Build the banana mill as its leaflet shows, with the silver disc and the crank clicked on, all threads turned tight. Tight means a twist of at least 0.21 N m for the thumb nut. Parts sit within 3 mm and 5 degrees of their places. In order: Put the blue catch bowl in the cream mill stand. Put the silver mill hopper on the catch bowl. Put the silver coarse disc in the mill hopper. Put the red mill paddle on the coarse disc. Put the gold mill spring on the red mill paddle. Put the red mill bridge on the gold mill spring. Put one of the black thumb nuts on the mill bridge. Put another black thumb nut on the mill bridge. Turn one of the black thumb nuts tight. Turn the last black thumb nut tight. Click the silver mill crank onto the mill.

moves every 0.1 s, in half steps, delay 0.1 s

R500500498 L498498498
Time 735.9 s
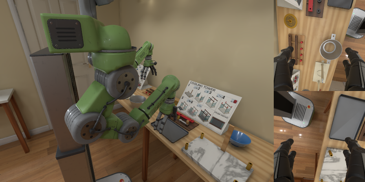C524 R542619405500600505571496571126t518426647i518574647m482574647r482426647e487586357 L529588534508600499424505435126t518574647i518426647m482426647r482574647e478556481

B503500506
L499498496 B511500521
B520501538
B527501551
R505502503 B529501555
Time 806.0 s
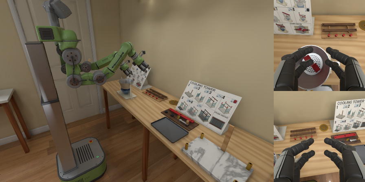C524 R522570524561573530545499411025t519479646i518520646m482520647r482480647e431577486 L483603594547583530554501416032t518524647i518476646m482477646r482524647e382574562

B514451501
B516447501
B517444500
B518441500
L500498498 B518438500
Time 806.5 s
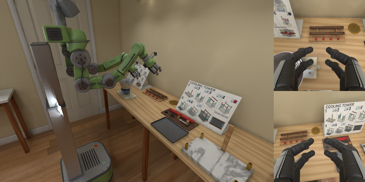C524 R544570506561573530545499411025t519479646i518520646m482520647r482480647e453577468 L505603575547583531554501416032t518524647i518476646m482477646r482524647e403574544

B519437500
B519437500
B519437500
B518437500
B518439501
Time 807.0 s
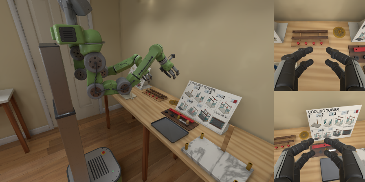C524 R571571482561574530545500411025t519479646i518520646m482520647r482480647e480577444 L532603552547583531554501416032t518524647i518476646m482477646r482524647e430574521

B518441501
B517444500
B515448500
B514453500
B513457500
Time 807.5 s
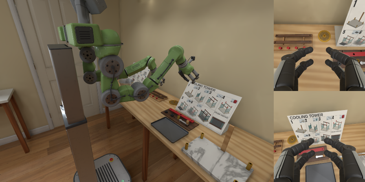C524 R597571461560574531545500411025t519479646i518520646m482520647r482480647e505577423 L557603530546583531554501416032t518524647i518476646m482477646r482524647e455574500

B511463500
B509469500
B507475500
B506481500
B504488500
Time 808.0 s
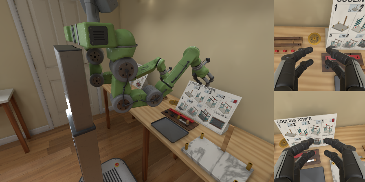C524 R612571448560574531545500411025t519479646i518520646m482520647r482480647e520577410 L573603518546583531554501416032t518524647i518476646m482477646r482524647e470574487

hold
hold
hold
hold
hold
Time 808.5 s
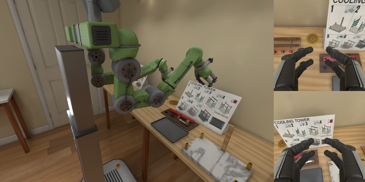C524 R614570447561574530545499411025t519479646i518520646m482520647r482480647e523577409 L574603516547583531554501416032t518524647i518476646m482477646r482524647e472574485

hold
hold
hold
hold
hold
